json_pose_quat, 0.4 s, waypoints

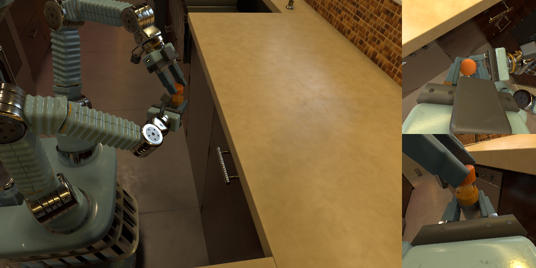R 442 2 847, 47 87 -14, 88 -48 0, 42. L 441 -2 914, 47 -45 -76, -69 -73 0, 38. Camera 345 -772 1441, 17 71 -68, 98 -17 7
{"right": {"position": [0.442, 0.002, 0.847], "rotation": [0.336, -0.648, -0.386, -0.564], "gripper": 0.042}, "left": {"position": [0.441, -0.002, 0.914], "rotation": [0.128, 0.872, -0.348, 0.319], "gripper": 0.038}}

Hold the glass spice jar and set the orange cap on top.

{"right": {"gripper": 0.033}, "left": {"position": [0.441, -0.002, 0.908], "gripper": 0.000}}
